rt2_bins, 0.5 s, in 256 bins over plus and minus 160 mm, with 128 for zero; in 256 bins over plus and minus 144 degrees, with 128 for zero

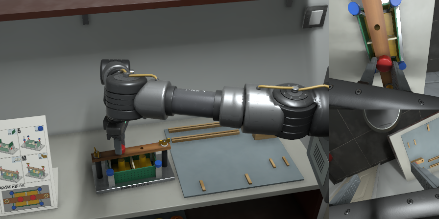R 382 -61 451, 0 0 -100, 0 100 0, 110. L 358 695 135, 0 0 -100, -99 15 0, 31. Base. Camera -712 527 1066, 81 2 -59, 1 -100 -1

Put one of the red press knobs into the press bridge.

0 128 128 128 128 128 128 0 130 126 128 128 128 77 254 128 128 128
